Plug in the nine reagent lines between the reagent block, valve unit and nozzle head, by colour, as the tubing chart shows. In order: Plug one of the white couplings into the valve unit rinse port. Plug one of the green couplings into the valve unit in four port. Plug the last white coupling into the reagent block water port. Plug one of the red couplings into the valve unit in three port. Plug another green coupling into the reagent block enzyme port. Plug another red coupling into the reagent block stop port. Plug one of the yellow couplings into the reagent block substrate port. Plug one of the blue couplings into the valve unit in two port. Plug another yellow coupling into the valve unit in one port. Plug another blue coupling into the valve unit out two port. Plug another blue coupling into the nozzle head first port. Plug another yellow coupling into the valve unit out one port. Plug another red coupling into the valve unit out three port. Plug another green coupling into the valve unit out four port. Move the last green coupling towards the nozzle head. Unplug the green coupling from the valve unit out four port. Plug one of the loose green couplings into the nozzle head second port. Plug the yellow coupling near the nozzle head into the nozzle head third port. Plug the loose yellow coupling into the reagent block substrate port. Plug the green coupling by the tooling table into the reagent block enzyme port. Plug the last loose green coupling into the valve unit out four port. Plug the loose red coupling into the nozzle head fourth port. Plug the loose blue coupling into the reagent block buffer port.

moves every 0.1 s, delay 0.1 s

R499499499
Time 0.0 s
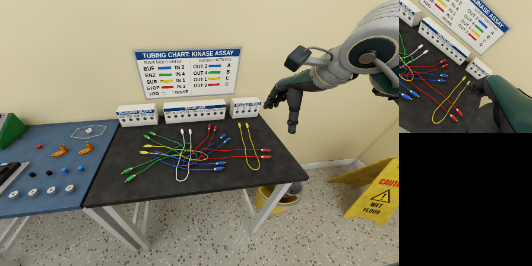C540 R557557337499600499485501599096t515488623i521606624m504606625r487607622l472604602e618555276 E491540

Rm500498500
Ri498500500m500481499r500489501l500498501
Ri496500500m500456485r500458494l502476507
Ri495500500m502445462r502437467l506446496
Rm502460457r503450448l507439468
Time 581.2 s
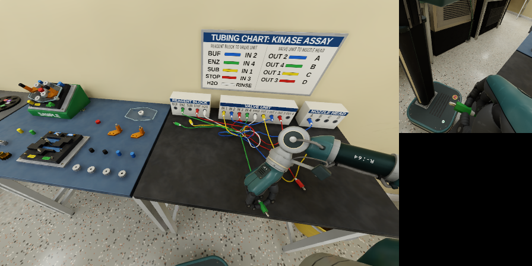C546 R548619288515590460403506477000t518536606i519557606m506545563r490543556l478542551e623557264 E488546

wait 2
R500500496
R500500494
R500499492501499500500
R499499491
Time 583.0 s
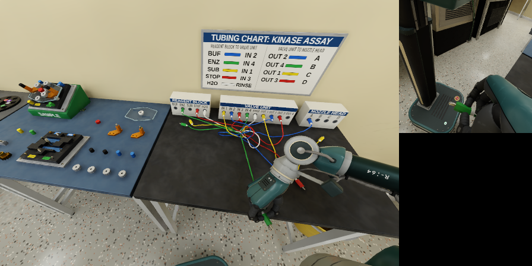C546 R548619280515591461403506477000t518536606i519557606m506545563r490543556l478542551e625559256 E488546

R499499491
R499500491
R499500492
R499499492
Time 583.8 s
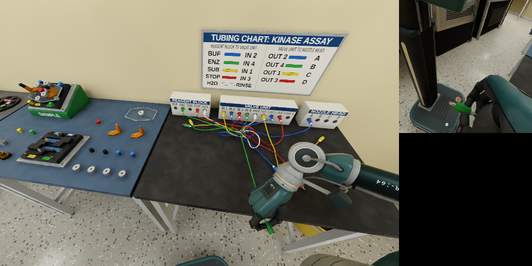C546 R548619275515591462403506477000t518536606i519557606m506545563r490543556l478542551e625560251 E488546

hold
R500500496
hold
hold
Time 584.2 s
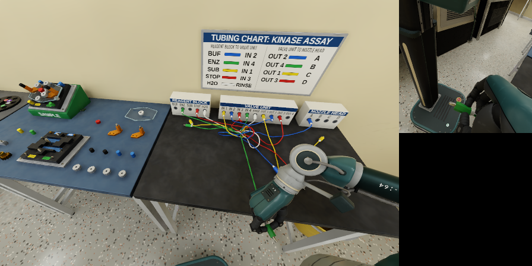C546 R548619274515591462403506477000t518536606i519557606m506545563r490543556l478542551e625560250 E488546

hold
hold
B499500500
B497501500
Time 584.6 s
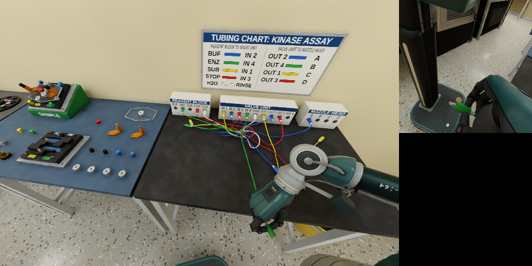C546 R548619274515591462403506477000t518536606i519557606m506545563r490543556l478542551e625560250 E488546

R499499497 B495501500
B494501500
B493501500
B492502500
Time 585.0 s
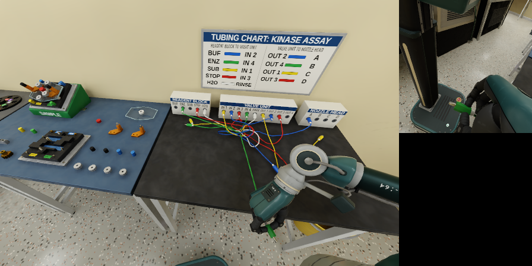C546 R548619273515591462403506477000t518536606i519557606m506545563r490543556l478542551e625560250 E488546

B490502500
B489503500
R499500497 B488503500
B488503500
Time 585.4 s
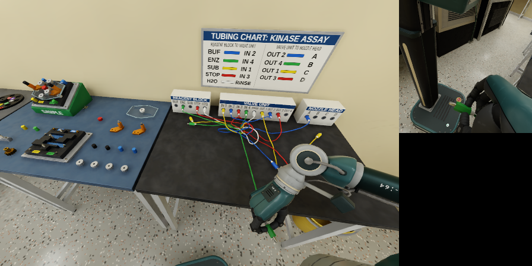C546 R548619273515591462403506477000t518536606i519557606m506545563r490543556l478542551e625560250 E488546

B487502500
B486503500
B485503500
B484504500
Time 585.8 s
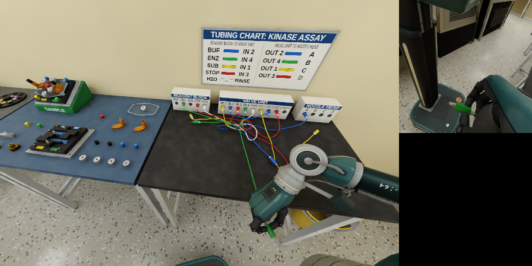C546 R548619273515591462403506477000t518536606i519557606m506545563r490543556l478542551e625560250 E488546

B484504500
B483504500
B483503500
B483503501
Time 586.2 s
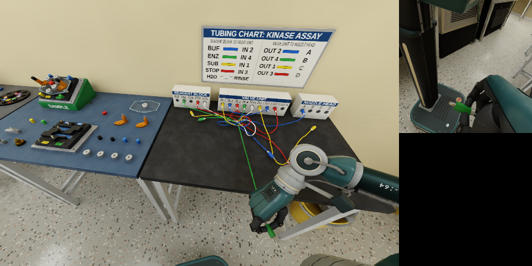C546 R548619274515591462403507477000t518536606i519557606m506545563r490543556l478542551e625560250 E488546

B484503500
B484504500
B484504500
B484504500
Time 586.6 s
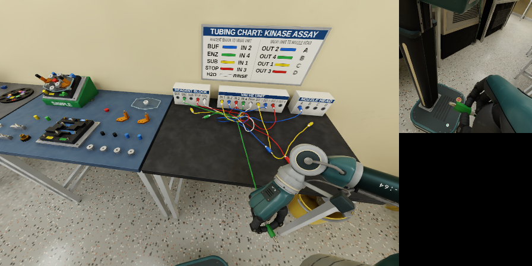C546 R548619274515591462403506477000t518536606i519557606m506545563r490543556l478542551e625560250 E488546

B484503500
B485503500
B486503500
B487503500
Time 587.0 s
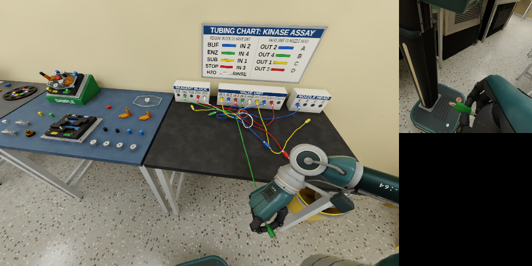C546 R548619274515591462403506477000t518536606i519557606m506545563r490543556l478542551e625560250 E488546

B487503500
B488502500
B490502500
B491502501
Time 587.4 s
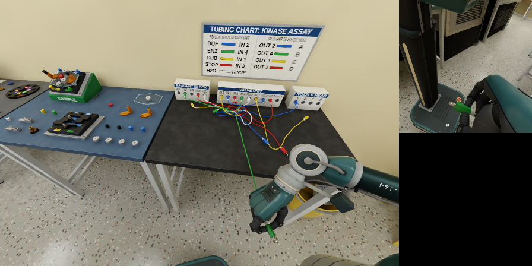C546 R548619274515591462403506477000t518536606i519557606m506545563r490543556l478542551e625560251 E488546

B492502501
B493502500
B495501499
B496501500
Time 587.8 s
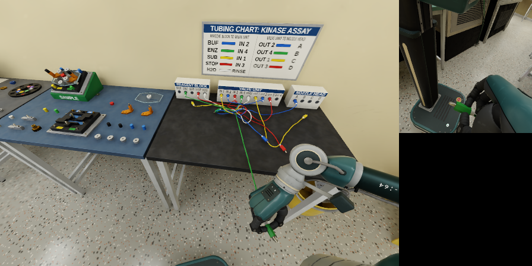C546 R548619274515591462403507477000t518536606i519557606m506545563r490543556l478542551e625560251 E488546

hold
Rt505521487i504483490
hold
hold
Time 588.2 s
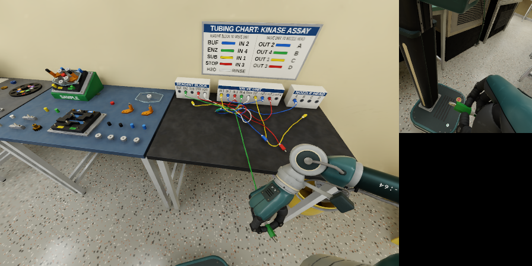C546 R548619274515591462403506477000t519536606i519557606m506545563r490543556l478542551e625560250 E488546

hold
R499500498
hold
hold
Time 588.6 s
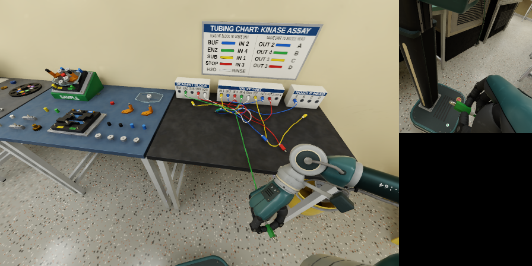C546 R548619274515591462403506477000t519536606i519557606m506545563r490543556l478542551e625560251 E488546

B499500500
B497501500
B495501500
R499499497 B494501500
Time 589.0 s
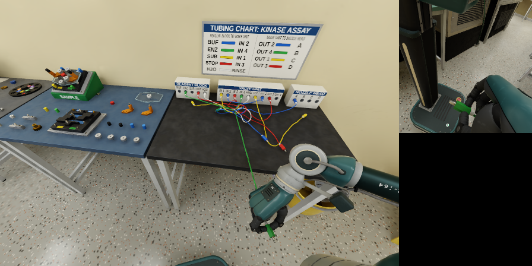C546 R548619274515591462403506477000t519536606i519557606m506545563r490543556l478542551e625560250 E488546

B493502500
B491502500
B489502500
Rt503520487 B488502500
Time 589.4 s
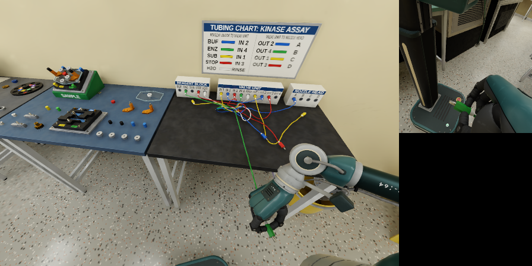C546 R548619274515591462403507477000t519536606i519557606m506545563r490543556l478542551e625560250 E488546

B487503500
B487503499
B486503499
R499500498 B505499500
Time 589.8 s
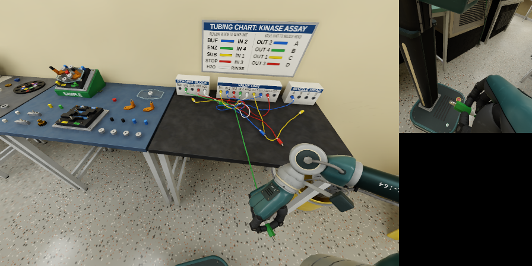C546 R548619274515591462403507477000t519536606i519557606m506545563r490543556l478542551e625560250 E488546

hold
hold
hold
R499498494
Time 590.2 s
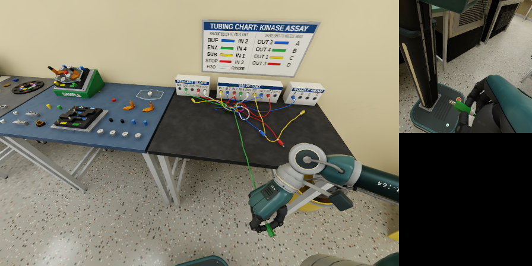C546 R548619274515591462403506477000t520536606i519557606m506545563r490543556l478542551e625560250 E488546

hold
hold
hold
Rt502520488i504483489
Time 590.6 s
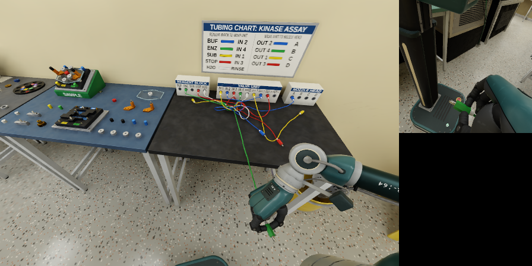C546 R548619274515591462403506477000t520536606i519557606m506545563r490543556l478542551e625560251 E488546

hold
hold
hold
hold
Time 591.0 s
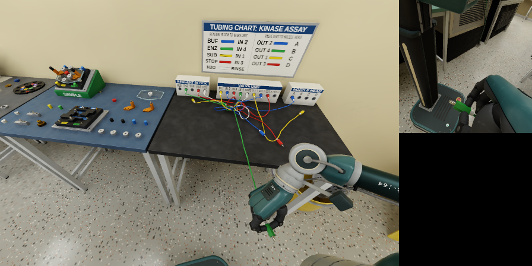C546 R548619274515591462403506477000t519536606i519557606m506545563r490543556l478542551e625560251 E488546

hold
hold
hold
hold
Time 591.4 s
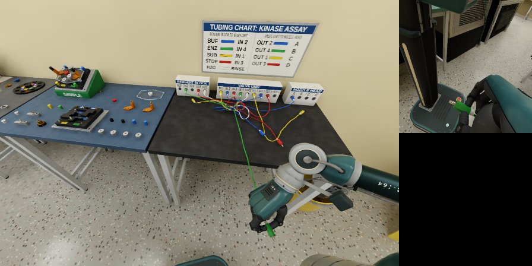C546 R548619274515591462403506477000t519536606i519557606m506545563r490543556l478542551e625560251 E488546

hold
hold
hold
hold
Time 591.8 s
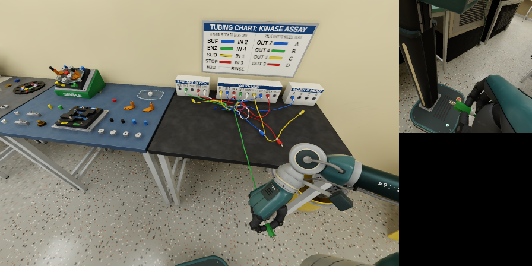C546 R548619274515591462403506477000t519536606i519557606m506545563r490543556l478542551e625560251 E488546

hold
hold
hold
hold
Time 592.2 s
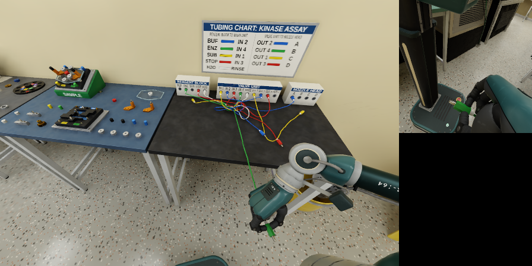C546 R548619274515591462403506477000t519536606i519557606m506545563r490543556l478542551e625560251 E488546

Rt501519488i504482488
hold
hold
hold
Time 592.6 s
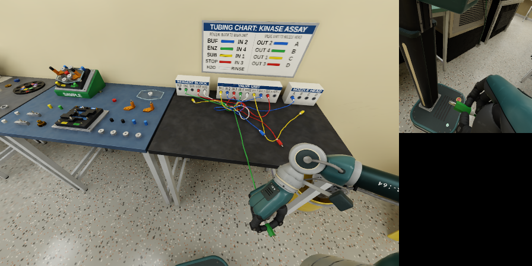C546 R548619274515591462403506477000t518536606i519557606m506545563r490543556l478542551e625560251 E488546

hold
hold
hold
hold
B499500500
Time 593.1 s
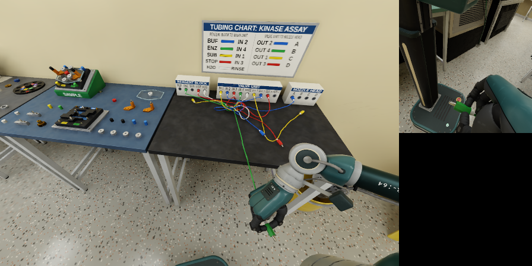C546 R548619274515591462403506477000t518536606i519557606m506545563r490543556l478542551e625560251 E488546

B497501500
B495501500
B494501500
B492502500
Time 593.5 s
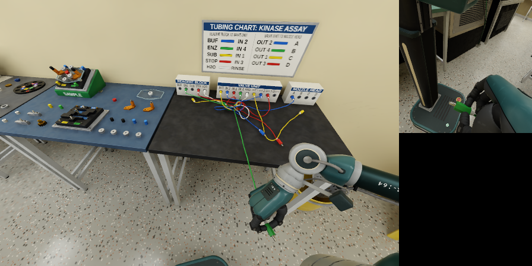C546 R548619274515591462403507477000t517536606i519557606m506545563r490543556l478542551e625560251 E488546

B490502500
B488503500
B487503499
B487503499
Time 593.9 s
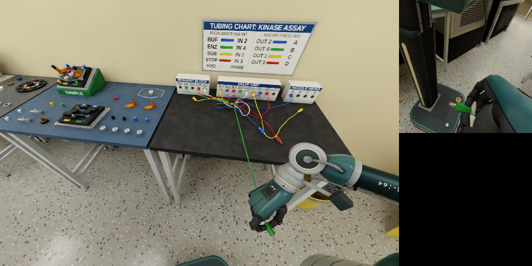C546 R548619274515591462403507477000t516536606i519557606m506545563r490543556l478542551e625560251 E488546

R499499498 B504499500
hold
hold
R499501500
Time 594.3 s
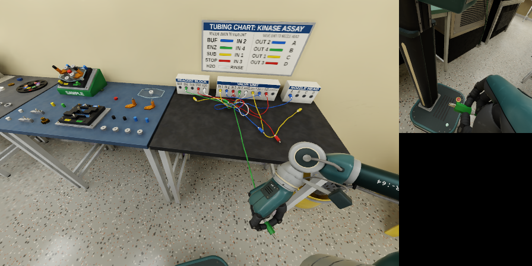C546 R548619275515591462403506477000t517536606i519557606m506545563r490543556l478542551e625560251 E488546

hold
hold
hold
hold
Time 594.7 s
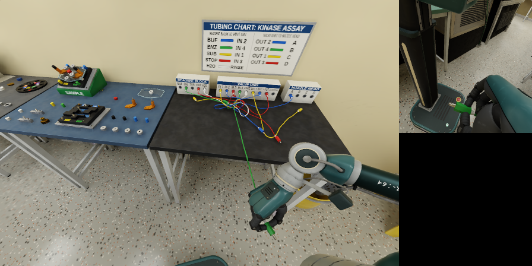C546 R548618275515591462403507477000t517536606i519557606m506545563r490543556l478542551e625560252 E488546

hold
hold
hold
hold
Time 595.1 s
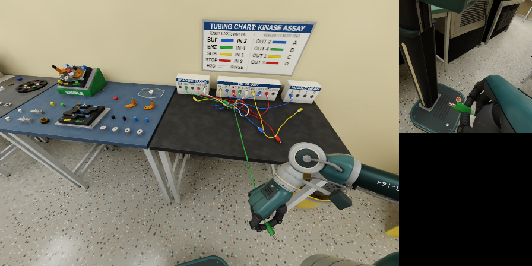C546 R548619275515591462403507477000t517536606i519557606m506545563r490543556l478542551e625560252 E488546

hold
hold
hold
hold
R509500500502501500500
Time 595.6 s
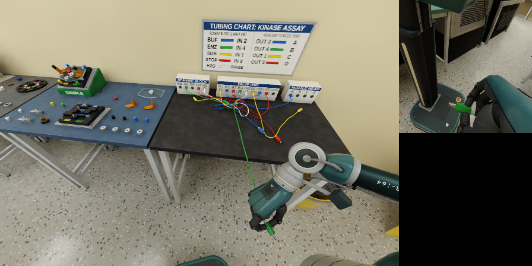C546 R548619275515591462403507477000t517536606i519557606m506545563r490543556l478542551e625560252 E488546

R518500501504501501500
R523500501505501501500
R524501502504501501500
R524501503504501500500
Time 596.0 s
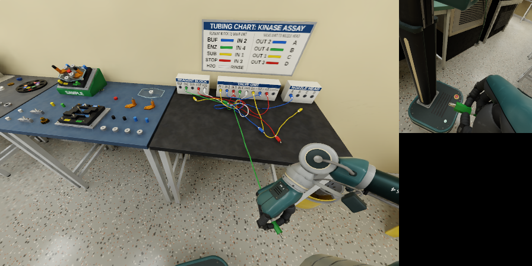C546 R556619276513593467402506479000t517536606i519557606m506545563r490543556l478542551e626562240 E488546

R524501503504501500500e498507473
R524500503e498508477
R524500503501500500500t504518490i503484489
R524501503t504516492i503485491
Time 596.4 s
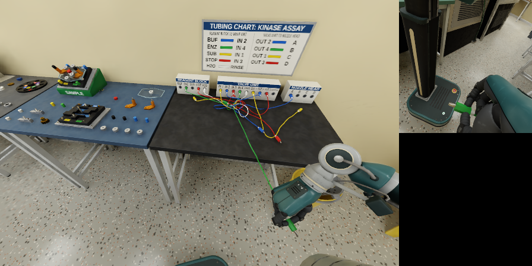C546 R566619278512595470402506481000t517536606i519557606m506545563r490543556l478542551e625565231 E488546

R524501503t503511495i502489494m500500499r500501499l500500499
R522500503t503508496i501492495
R518500502r500500499e499503493
R510500500
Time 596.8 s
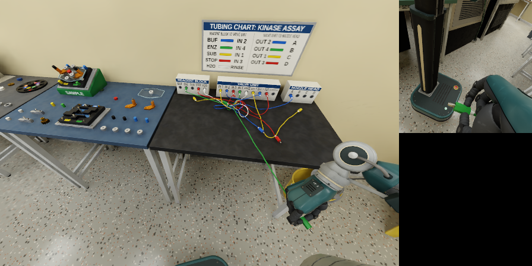C546 R576620279511595471402506481001t518535607i520557606m506545562r490544555l478542550e624565228 E488546

R503500500
hold
hold
hold
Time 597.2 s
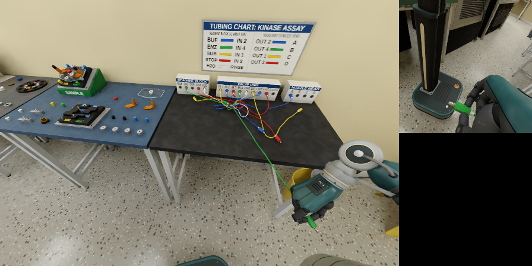C546 R578620280512595471402506480001t519535607i519557606m506545562r490543555l478542550e624565227 E488546

R499500497
R500500495
R500499494t502511495i502491496m500500501r500500501l501500501
R500499494t502513494i502489495
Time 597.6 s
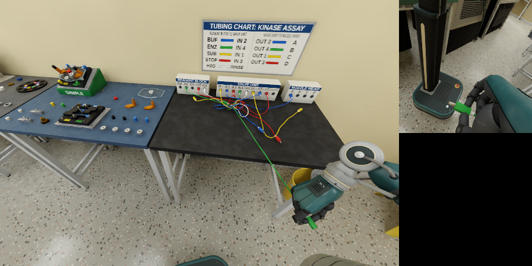C546 R579620278512595471402506480001t518535607i519557606m506545562r490543555l478542550e624565226 E488546

R500500493t502515492i502487493
R500500494t503517491i502485491
R500500494t504519489i503484490
R500500493t504521487i503483488
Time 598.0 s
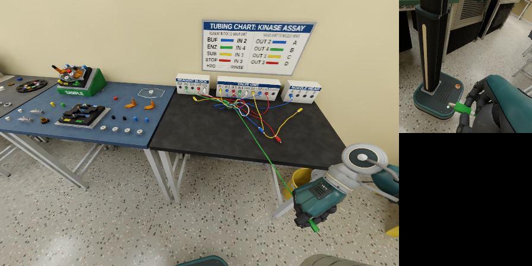C546 R579620277512595471402506480001t518535606i519557606m506545563r490543556l478542551e624565224 E488546

R500500493
R500499493
R501499492t504520488
R501500492
